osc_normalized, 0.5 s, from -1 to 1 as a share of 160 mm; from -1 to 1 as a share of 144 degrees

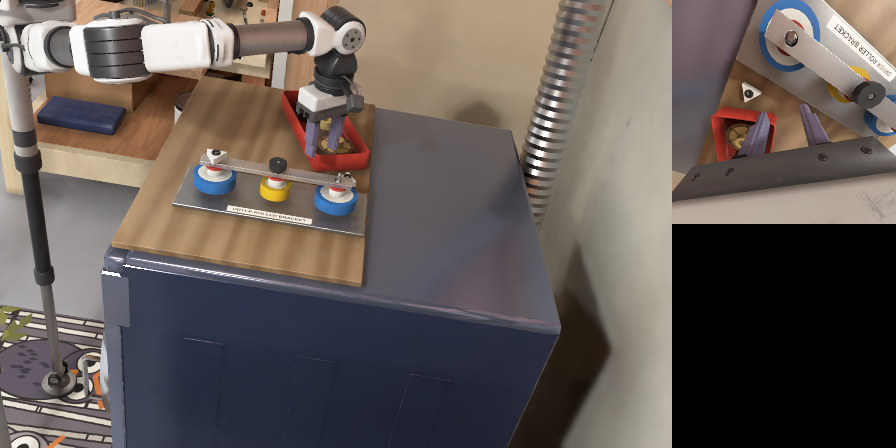R 777 -65 98, -1 0 -100, -71 -70 1, 43. Base. Camera 784 -1221 773, 3 81 -59, 99 7 15

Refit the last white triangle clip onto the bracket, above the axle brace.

[0.270, 0.124, -0.256, -0.002, 0.000, -0.084, 0.21, 0.000, 0.000, 0.000]
